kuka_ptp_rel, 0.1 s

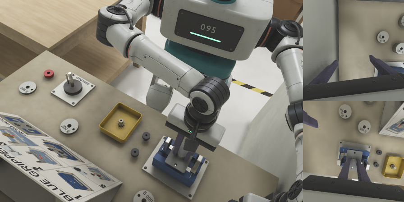R joints 104 0 -93 67 -76 92 -102, 484 49 94, 0 0 -100, -18 -98 0, 25. L joints 85 15 -46 42 53 -113 17, 626 241 99, 0 0 -100, 0 -100 0, 128. Torso joints 239. Camera 811 6 702, -60 -13 -79, -34 93 10

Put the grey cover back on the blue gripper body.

R: PTP_REL {A1 -0.18, A2 0.03, A3 -0.11, A4 0.28, A5 -0.12, A6 -0.23, A7 0.21}
R: GRIP(19.5)
L: PTP_REL {A1 -0.01, A2 0.02, A3 0.01, A4 0.05, A5 0.01, A6 -0.02, A7 0.02}
